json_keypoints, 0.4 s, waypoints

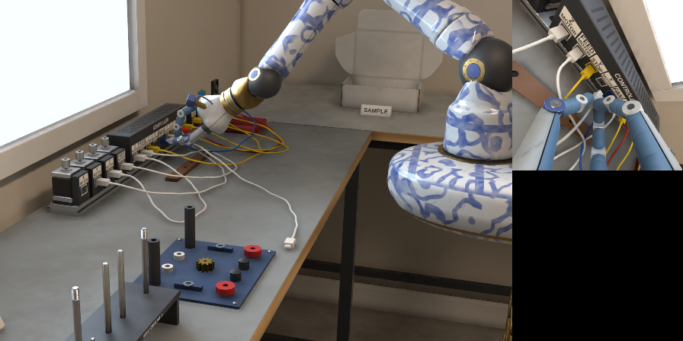R 720 -73 71, 82 -7 -57, 19 -90 38, 5, tips 0 -15 146, 1 1 140, -12 9 146. Base. Camera 111 1491 527, 25 -92 -31, -96 -27 2
{"arm": {"points": [621.6, -64.6, 139.8, 717.1, -61.7, 66.2, 721.9, -84.0, 75.6], "thumb": [0.0, -14.6, 145.6], "index": [1.2, 0.6, 140.0], "middle": [-12.0, 9.2, 145.8]}, "base": [0.0, 0.0, 0.000]}

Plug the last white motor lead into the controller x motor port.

{"arm": {"points": [632.9, -70.4, 128.2, 728.1, -63.5, 54.9, 733.1, -81.4, 62.3], "thumb": [0.0, -6.6, 141.6], "index": [2.7, 1.6, 140.5], "middle": [-4.9, -3.3, 140.3]}}
